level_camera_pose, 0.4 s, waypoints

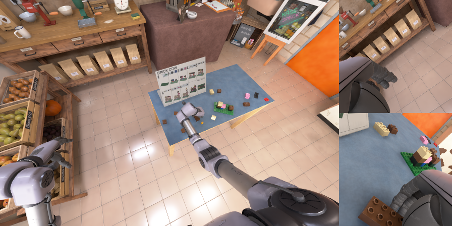R 214 825 419, 0 100 0, 91 0 41, 27, tips 15 25 125, 22 67 125, 5 67 125, -11 40 65, -27 38 59. L -457 535 80, 0 100 0, 39 0 -92, 96, tips 15 12 123, 26 -105 124, 5 -106 125, -16 -106 122, -40 -102 103. Base. Head -23 62. Camera 842, 0 88 47, 100 0 0
R553706355500600500591500541027t500500500i500500500m500500500r500500500l500500500 L386634270500600500539500408096t500500500i500500500m500500500r500500500l500500500 B500500500 E500500

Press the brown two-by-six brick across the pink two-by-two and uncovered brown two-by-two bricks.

R554703355500600500591500542011t504534487i499482495m500484494r500500495l500500497 E501500
